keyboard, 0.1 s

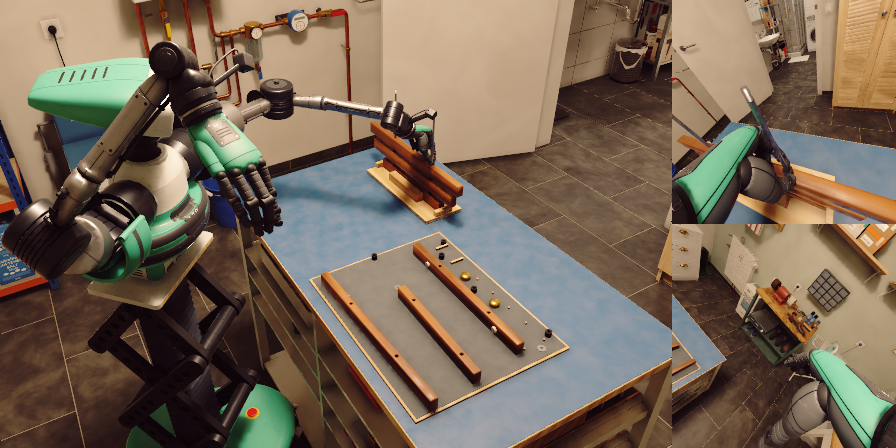R -151 502 753, 0 100 0, 70 0 -72, 96, tips 15 -12 123, 21 106 124, 4 106 125, -13 107 122, -28 104 102. L 238 926 1595, 35 93 -15, -39 0 -92, 4, tips 15 -33 124, 16 -60 126, 7 -44 68, -10 -42 60, -21 -41 54. Base. Camera 1096, -3 58 81, 100 5 0

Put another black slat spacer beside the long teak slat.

-
